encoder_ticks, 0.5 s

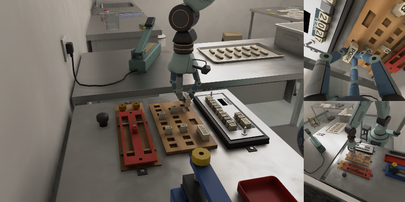R joints 25 25 109 5 39 -35, 413 -197 55, 0 0 -100, 99 10 0, 13, tips 0 -28 150, 7 4 146, -7 4 145. Torso joints 289. Base. Camera 560 527 420, -6 -89 -46, -100 8 -3
2333,2334,3291,2105,2494,1655,13,0,-28,150,7,4,146,-7,4,145,289,0,0,2048

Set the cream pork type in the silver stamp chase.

2385,2219,3414,2103,2498,1605,1,0,-19,147,3,-4,142,-3,-4,142,289,0,0,2048
